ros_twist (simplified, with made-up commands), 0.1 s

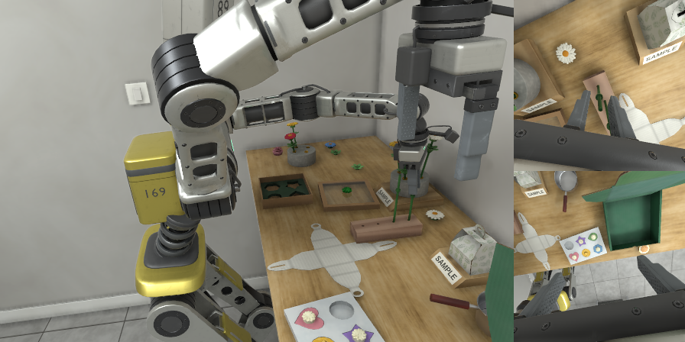R 323 -461 1243, 0 0 -100, 0 -100 0, 110. L 563 -44 939, 9 -6 -99, -63 -78 -1, 28. Base. Camera 80 -827 1418, 9 90 -43, 99 -14 -9

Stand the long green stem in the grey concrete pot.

right_twist: {linear: {x: 0.000, y: 0.000, z: 0.000}, angular: {x: 0.00, y: 0.00, z: 0.00}}
right_gripper: {position: 0.110}
left_twist: {linear: {x: -0.005, y: -0.004, z: 0.005}, angular: {x: 0.00, y: 0.00, z: 0.00}}
left_gripper: {position: 0.000}
cmd_vel: {linear: {x: 0.000, y: 0.000}, angular: {z: 0.00}}
